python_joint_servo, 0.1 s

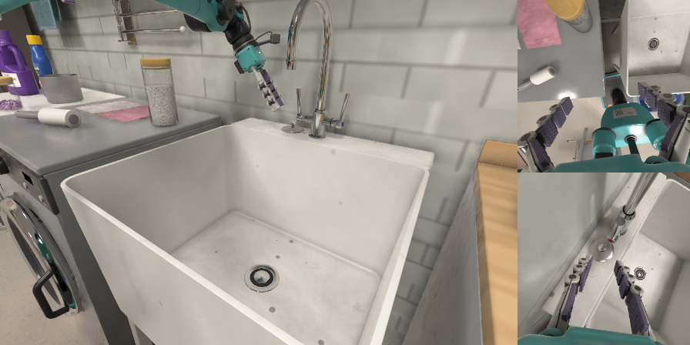R joints -6 64 97 -32 86 -95, 802 -233 940, 12 -52 -85, -98 -21 0, 44. L joints -12 10 84 0 90 12, 508 75 1167, 0 0 -100, 0 -100 0, 116. Torso joints 95. Camera 105 -544 1090, 80 42 -44, 47 -88 1
right.servo_j([-0.105, 1.119, 1.685, -0.560, 1.506, -1.661])
right.gripper.move(0.044)
left.servo_j([-0.214, 0.171, 1.466, -0.001, 1.569, 0.214])
left.gripper.move(0.116)
torso.move(0.095)

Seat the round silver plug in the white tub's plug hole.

right.servo_j([-0.084, 1.171, 1.682, -0.558, 1.496, -1.679])
right.gripper.move(0.038)
left.servo_j([-0.214, 0.172, 1.466, -0.001, 1.570, 0.214])
